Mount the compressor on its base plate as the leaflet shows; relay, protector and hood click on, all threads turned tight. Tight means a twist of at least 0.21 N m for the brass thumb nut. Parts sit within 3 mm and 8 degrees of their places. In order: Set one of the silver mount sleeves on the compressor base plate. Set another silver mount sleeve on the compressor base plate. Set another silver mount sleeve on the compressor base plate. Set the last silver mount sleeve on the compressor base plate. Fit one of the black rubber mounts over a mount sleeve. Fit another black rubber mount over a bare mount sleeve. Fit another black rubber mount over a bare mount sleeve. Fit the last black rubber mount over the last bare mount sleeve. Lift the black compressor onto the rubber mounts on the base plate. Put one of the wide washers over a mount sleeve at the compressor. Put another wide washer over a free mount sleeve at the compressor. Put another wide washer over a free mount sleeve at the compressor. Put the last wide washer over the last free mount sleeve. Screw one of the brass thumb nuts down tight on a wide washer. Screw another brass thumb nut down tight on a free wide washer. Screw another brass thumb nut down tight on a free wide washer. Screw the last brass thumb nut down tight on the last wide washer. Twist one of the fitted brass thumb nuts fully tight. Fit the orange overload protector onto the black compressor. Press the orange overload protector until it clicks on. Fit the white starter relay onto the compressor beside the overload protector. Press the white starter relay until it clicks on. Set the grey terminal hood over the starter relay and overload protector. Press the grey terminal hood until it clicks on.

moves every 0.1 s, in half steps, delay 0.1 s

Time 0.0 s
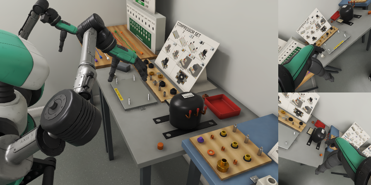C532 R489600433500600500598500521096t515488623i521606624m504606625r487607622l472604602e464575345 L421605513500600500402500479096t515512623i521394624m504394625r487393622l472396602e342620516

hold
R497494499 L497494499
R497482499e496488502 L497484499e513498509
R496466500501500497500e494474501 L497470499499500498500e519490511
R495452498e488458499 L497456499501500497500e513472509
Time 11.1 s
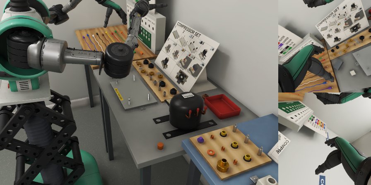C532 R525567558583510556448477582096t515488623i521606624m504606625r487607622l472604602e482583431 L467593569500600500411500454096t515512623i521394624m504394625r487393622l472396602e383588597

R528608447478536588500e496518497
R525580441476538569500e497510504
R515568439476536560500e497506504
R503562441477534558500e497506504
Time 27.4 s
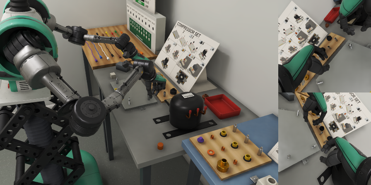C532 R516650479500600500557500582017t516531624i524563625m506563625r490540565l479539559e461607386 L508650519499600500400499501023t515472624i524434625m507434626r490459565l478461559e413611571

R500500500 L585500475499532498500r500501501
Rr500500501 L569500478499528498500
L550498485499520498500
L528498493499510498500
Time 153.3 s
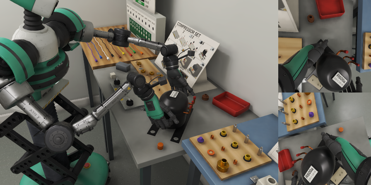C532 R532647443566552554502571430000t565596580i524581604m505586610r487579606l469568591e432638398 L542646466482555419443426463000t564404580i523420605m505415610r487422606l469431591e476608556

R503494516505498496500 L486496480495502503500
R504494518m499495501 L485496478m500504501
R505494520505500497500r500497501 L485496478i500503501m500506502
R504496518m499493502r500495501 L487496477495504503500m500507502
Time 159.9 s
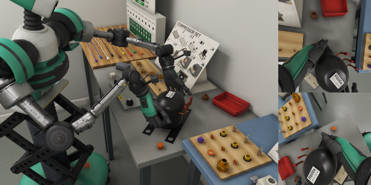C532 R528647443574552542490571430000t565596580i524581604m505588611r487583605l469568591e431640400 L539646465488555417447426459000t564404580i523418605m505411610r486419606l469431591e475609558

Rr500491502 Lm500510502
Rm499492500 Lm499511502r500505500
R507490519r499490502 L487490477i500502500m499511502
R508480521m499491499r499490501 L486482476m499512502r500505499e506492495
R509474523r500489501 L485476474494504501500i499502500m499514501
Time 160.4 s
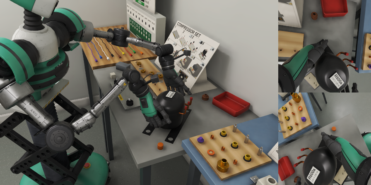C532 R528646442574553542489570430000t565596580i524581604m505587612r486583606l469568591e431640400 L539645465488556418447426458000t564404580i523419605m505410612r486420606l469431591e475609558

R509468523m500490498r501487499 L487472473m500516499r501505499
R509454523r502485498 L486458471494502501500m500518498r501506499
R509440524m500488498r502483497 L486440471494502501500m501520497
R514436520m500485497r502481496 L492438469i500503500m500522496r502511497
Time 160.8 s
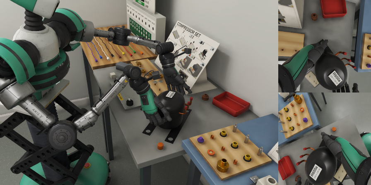C532 R528643443573554542488570430000t565596580i524581604m504592613r485587608l469568591e432639401 L539642465487556418447426457000t564404580i523419605m504407614r485414608l469431591e475607558

R519440516m501480495r503477495 L497440466m501524495r503515496
R519446511505498491500m501478494r503475493 L498448463i500504500m501526494r503517495
R487492502499500498500m502477493r503473492 L487492502499500498500m501527493r504518494
Rm502475492r504472491 Li500504500m501529492r504519493
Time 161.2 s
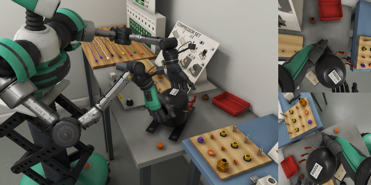C532 R532638441573554542489570430000t565596580i524581604m503593613r484588608l469568591e436636402 L542637463487556418447426458000t564405580i523419605m505407614r485413609l469431591e477605555

Rm501479492r503476491 Li500501500m500526491r503518492
Rr504478490 Li500498500r501512495
Lr500507498
Rm499491498r505477487 Lm502526487r500503500
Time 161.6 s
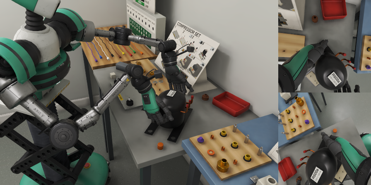C532 R530642441573555541488569429000t565596580i524581604m506578607r483582610l469568591e433638401 L541641466487557419448426457000t564404580i523421605m503410616r488430601l469431591e476606557

Rm499493500 Lm502526487r500501502
R499470521m499494501 L483470479r500499503
R503470530m498495501r505477487 L478470468m502526487r500498504
R504468531m498496502 L477472467m502527487r500496505
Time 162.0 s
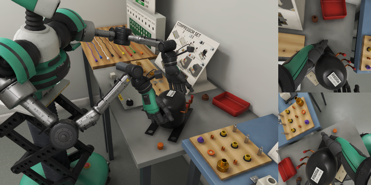C532 R530642441573555540487569429000t565596580i524581604m506579607r484584610l469568591e434638402 L541641465487557419449427456000t564404580i523420605m503409615r488428600l469431591e476606557

Rm498496503r505475486 Lr500497506
Rm498495504 Lm503530487r500497507
Rm497495505r505472486 Lr499496508
Rm497495506 Lr499495508
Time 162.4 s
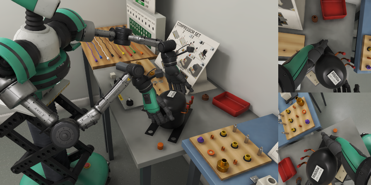C532 R530642441573556540487569428000t565596580i524581604m506582606r484586609l469568591e434637402 L540641465487558420449427455000t564404580i523420605m504407615r488426601l469431591e476606556

R500474527r506471486 L482476471m502531488r499495508
R499482525m497495507 L483484473
R497486521m497495506 L485488478r499497507
R495502513m498493502r499485494 L488492484r499498507
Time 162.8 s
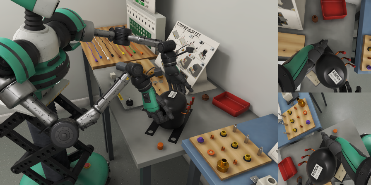C532 R530641441573555540488568428000t565596580i524581604m504586614r490564596l469568591e434637402 L540642465488558420448427456000t564404580i523420605m506407615r487420605l469431591e476606556

R493508503m498492500r500492500 L494492492r500500506
R488510493r500501504 L498490501m499530487
R485508487m499493499r500513508 L501490506m499527487r501503501
R485506483m499496498r498518508e487508482 L501488511m499525487r500502497
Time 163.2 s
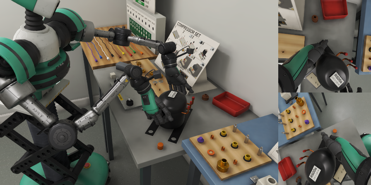C532 R529643440573554542489570429000t565596580i524581604m503580614r490558598l469568591e433639401 L541644466487557419448426457000t564404580i523420605m507415614r486419611l469431591e476607557

R489508485m500503498r498516506 L500490509m499521488r500502495
R493512495m501505498r498510503 L496502502
R500514500m502505499 L499516498m500496501
R505514506 L499514494m500490506
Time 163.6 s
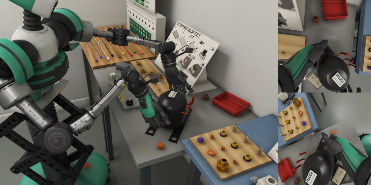C532 R527645438574553542489570430000t565596580i524581604m503582611r487577605l469568591e430640399 L541644468487556418447427458000t564405580i523420605m506437601r487422606l469431591e475608558

L497508495m500488507
L497500495m500488507
Lm499490506
Lm499490505
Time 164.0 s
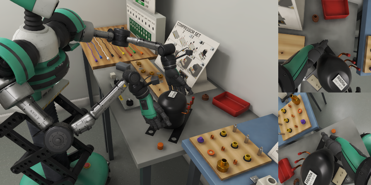C532 R528647439573553542489570430000t565596580i524581604m504583611r487578606l469568591e430641399 L541646467487556418447426458000t564404580i523420605m506423608r487422606l469431591e475609558

Lm499492503
R500498500 Lm500496501
Lm500500499
R500498500 L502498504
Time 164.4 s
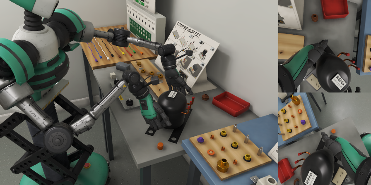C532 R528647439573553542489570430000t565596580i524581604m504583611r487578606l469568591e430641399 L541646467487556418447426458000t564405580i523420605m505415612r487422606l469431591e475609557

hold
hold
hold
R510500506501496497500 L502498499500496500500
R519502511501492497500 L505500497497494499500
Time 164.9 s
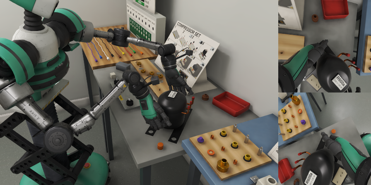C532 R528647439573553542489570430000t565596580i524581604m504583611r487578606l469568591e430641399 L541646467487556418447426458000t564404580i523420605m505416611r487422606l469431591e475609558

R518502514501492497500 L501500493
R511500513 L497500488
R504498513502500499500 L491498486
R502496513 L492496488
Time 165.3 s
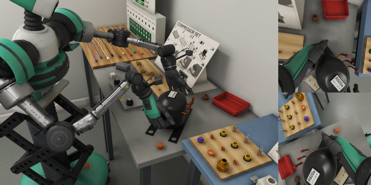C532 R531647441572552545493571430000t565596580i524581604m504583611r487578605l469568591e431640400 L542646466490555417448426457000t564404580i523420605m505416611r487422606l469431591e475609557

R503496516504500498500 L489496487498500501500
R504496518r499498501 L488494484496502502500
R503496521505500497500 L486494480495502503500m500504501
R504496522m500497500r499496502 L485496478
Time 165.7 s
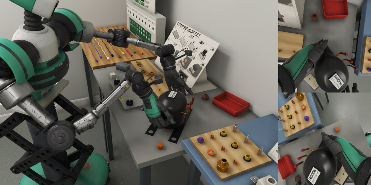C532 R531647442573552545492571430000t565596580i524581604m505586611r487582605l469568591e432640401 L541646465490555417448426457000t564404580i523419605m505412610r486420606l469431591e475609557

Rr499494502 L485496478m500507501r501504500
Rm500495500r499493502 L485496478495502503500m499508501
Rm500494500r499491502 Li500503500m499510501r500506500
R503498521506500495500m500493500 Lm499511501
Rr499490502 Lm499512501r500507499
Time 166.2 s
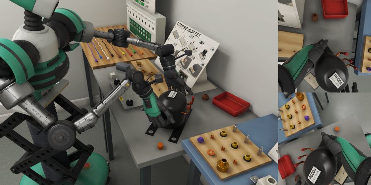C532 R531646442572553545492571430000t565596580i524581604m505588611r487583605l469568591e432640402 L541645465490555417448426457000t564404580i523418605m505411611r487418606l469431591e475609557

Rm500492500r499489502 Lm499512501r501507499
R506496522507500497500r499489502 Li500503499m499513500r501507499
R507490523r499488501 L486492476495502503500m499514500r501507500
R506484526m499492499 L485486474m499515500
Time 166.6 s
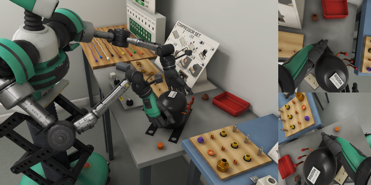C532 R531646442572553545492571430000t565596580i524581604m505586612r487582606l469568591e432640401 L541645465490555417448426457000t564405580i523419605m505411611r487420605l469431591e475609557

R505480529506500495500r500487500 L483480473495502503500e505492493
R503476530r501485499 L480478472494502501500m499517499r501507499
R501472530m499491498 L480476472m500519497r501508499
R503472530m500489497r502482497 L480476472494502501500i499501501m500520496r501509499
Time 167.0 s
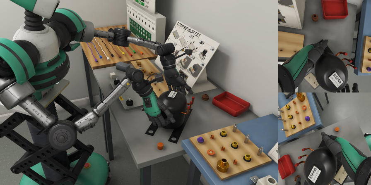C532 R531645442572554545492570429000t565596580i524581604m505587612r485585608l469568591e432639402 L541644465490556418448427456000t564405580i523421604m504409613r486419606l469431591e475608557

R508470527r502480496 L484472470m500522495
R514468524m500487497r502479495 L491468467m500523494r502511497
R518464520m500486496r502477494 L495464462m500523494
R522460518507500492500m501484496r503476494 L499462461m500524493r503513496
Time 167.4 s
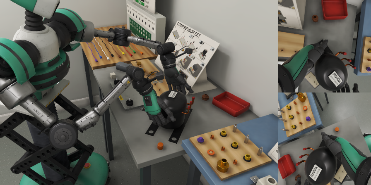C532 R531644442571554545491570429000t565596580i524581604m504590612r485586608l469568591e433638402 L541643465490557418448427455000t564405580i523419605m504410613r485417608l469431591e476607557

R521458516m501482495r503476493e524480508 L498458459m500525493r503515495
R519452517r503475492e523478507 L494454461i500502499m500526492r503517494
R516452519m501480494r503474492 L493452461m500527491r503517493
R516450519m501479493r503473491 L493452461i501502499m500528491r503518493
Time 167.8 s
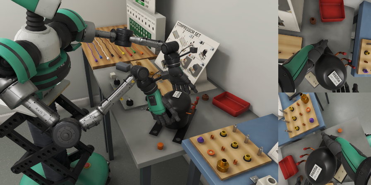C532 R535642441571554545491570429000t565596580i524581604m504590612r485585607l469568591e436636402 L546642463490557418449427455000t564405580i523419605m505409612r485416608l469431591e478607554

R515454522r503473490 L491456462m500528490r503518492
R515458522m501479492 L491460462r503518493
R511464523m501480493 L486464462i500500501r503518492
R508464525 L485466463r503518493
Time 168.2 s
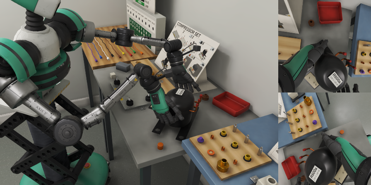C532 R538640439571554545491570429000t565596580i524581604m505586611r486581605l469568591e438634402 L548639462490557418449427455000t564404580i524421604m505412610r485419606l469431591e479606551

Rm500481494 Li500499501
Lr503518493
R501466530 Li499499501m500525493
hold
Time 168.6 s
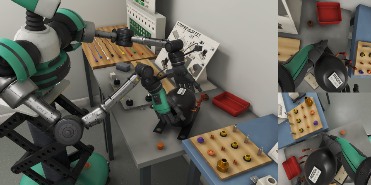C532 R539639438572554545491570429000t565596580i524581604m505584610r487579605l469568591e438633402 L550639462490557418449427456000t564405580i524420605m505414609r486420605l469431591e480605550

Lm500524494r503518494
Li500500499
Rr502479493 B500499502
Lm499523495 B500498505
Rm499482495 B500496509
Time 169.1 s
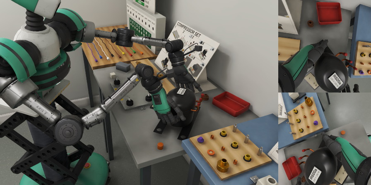C532 R539640438572554545491570429000t565596580i524581604m505584610r487579605l469568591e438633402 L550639462490557418449427455000t564405580i523420605m506414609r487421605l469431591e479605550

B499494513
Rr501479494 Lm499523496r503518493 B499493515
B499492516
Rm500481495r502479494 B500492516
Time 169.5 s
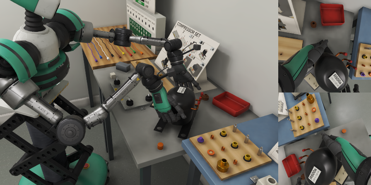C532 R540640442570554547494570429000t565596580i524581604m505584610r486579605l469568591e440633402 L549639465493557418450427454000t564404580i523420605m505414610r487421605l469431591e476606551

B499493516
Lr502519493 B499494513
Rm500481495 B499495510
Rr502479494 B500497507
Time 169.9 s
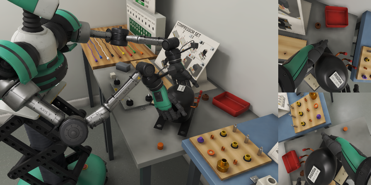C532 R540640445568554550497570429000t565596580i524581604m505585611r486579605l469568591e442633401 L549640470497557418452427451000t564404580i523420605m506414610r487421606l469431591e472606552

Lm498523496
hold
Rr502479494
hold
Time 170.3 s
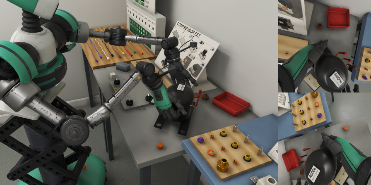C532 R540640447567554551498570429000t565596580i524581604m504585611r486579605l469568591e443633401 L548639471498557418453427451000t564404580i523420605m505413611r487421606l469431591e470605552

Rm501480494 Lr503520492
Lm500524495
hold
Rr502480495
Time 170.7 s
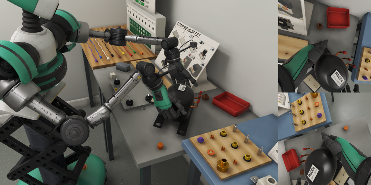C532 R540640447567554551498570429000t565596580i524581604m504585612r487579605l469568591e443633401 L548639471498557418453427451000t564405580i523420605m504413611r487421606l469431591e470606552

Rm501480493
hold
Lm500524494r502520491
R495466531 L477464462
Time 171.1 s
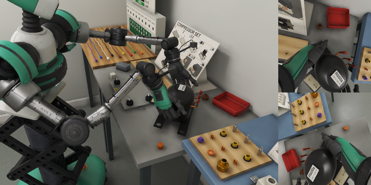C532 R540640447567554551498570429000t565596580i524581604m505585612r487579605l469568591e443633401 L548639471498557418453427451000t564404580i523420605m505413611r487421606l469431591e470606552

R493466532m500479493 L474464464
R489464532m500479492 L468462466
R482458535 L463456469
R477454535 L459452471
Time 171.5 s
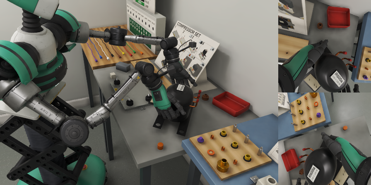C532 R539640447567554551498570429000t565596580i524581604m505585612r487579606l469568591e442634401 L547639471498557418453427451000t564404580i523420605m505414611r487421606l469431591e470606553

R475452536r501479494 L458452472
R489492501499500498500 L489490501499500498500
hold
Lr501515491
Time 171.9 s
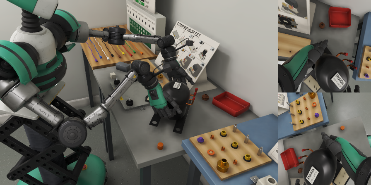C532 R536641447566555550497569428000t565596580i524581604m506576609r487572606l469568591e441635400 L545640474498558418453427450000t564404580i523420604m504422611r488428605l469431591e469606556

Rr501487494 Lm500514495r500512492
Rm499503502 Lm500515494r501515491
Rm499506504r500498501 Lm501514494r501514491
Rm499509505r500500502 Lm501514494r501514491
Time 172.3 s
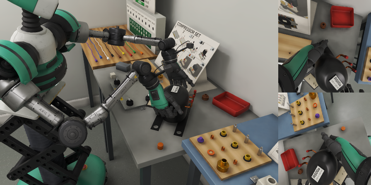C532 R537639447567555551498569428000t565596580i524581604m505568605r488564601l469568591e441635400 L545642475498557418453427450000t564405580i523420604m503419611r487424606l469431591e468607556

Rm500511504r499502503 Lm501514494r501514491
R498490514m500511503r499504504 L490462474m501514494
R501492521m500508502r499505504 L485462463m501514494r501514490
R500494524r499506505 L483460459r501515491
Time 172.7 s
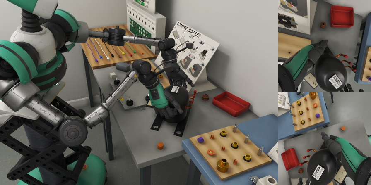C532 R537638447567555550498569428000t565596580i524581604m504581610r487569601l469568591e442634401 L545642474498557418453427450000t564404580i523420604m503416611r487421606l469431591e468607556

Rr499507505
R493496495502500499500m500501500r499506506 L496496500500500500500m502518495r502519491
Rr499505507 Lm502519495r502520491
R497498495r500504505
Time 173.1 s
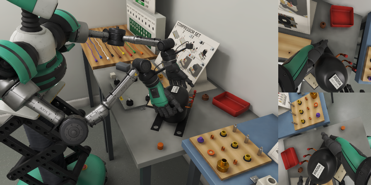C532 R536638448566555551498569428000t565596580i524581604m504584611r486578606l469568591e442634402 L545643475498558418453428450000t564404580i523420604m504420610r488430601l469431591e468607556

Rr501501500 Lm501512496r499493505
Rr501499498 Lm501511496r498487508
Lr498487507
R495496494r500499499 L498486496m502509497r499491504
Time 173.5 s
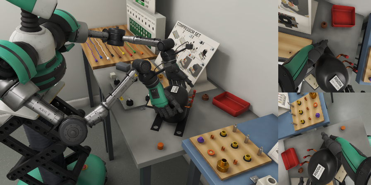C532 R536638448567555551498569428000t565596580i524581604m504584611r487579606l469568591e442634402 L544643475499558419454427449000t564405580i523420604m504420610r487427604l469431591e468607556

R492498488 L502490504
R492504484 L506492513m501508497r500498500
R492510484 L509494518m501507497r500501500
R493518486 L504504518m500500499
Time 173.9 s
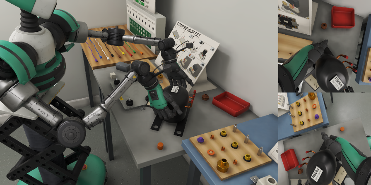C532 R535639445567554551498569428000t565596580i524581604m504584611r487579606l469568591e441635400 L545642476499558418453428450000t564405580i523420604m506427608r487421606l469431591e468607556

R496522491 L504512513m499493502
R499524498 L502512508m499490503
R502526504 L500512500m499492503
R503518505 L498506496
